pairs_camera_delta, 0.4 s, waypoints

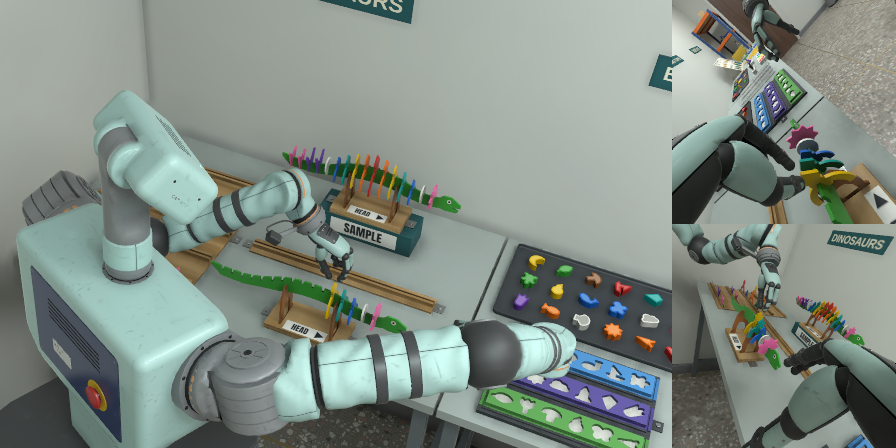R 209 236 1571, -51 64 58, -28 -76 59, 81, tips 13 -10 103, 18 89 104, 3 90 105. L -2 100 1730, 0 77 64, -95 -19 24, 3, tips 13 -28 104, 13 -50 105, 6 -37 59. Base. Camera 1354, 7 -76 -65

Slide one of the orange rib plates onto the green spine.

R: position x=+0 y=+0 z=+0 thumb thumb_x=+0 thumb_y=+0 thumb_z=+0 index index_x=+0 index_y=+0 index_z=+0 | L: position x=-83 y=-77 z=+78 rotation rx=+0.8 ry=-18.1 rz=-13.8 grip=+4 thumb thumb_x=+0 thumb_y=+3 thumb_z=+0 index index_x=+0 index_y=-3 index_z=+0 middle middle_x=+0 middle_y=+0 middle_z=+4 | base forward=+0 left=+0 turn_left=+0.0
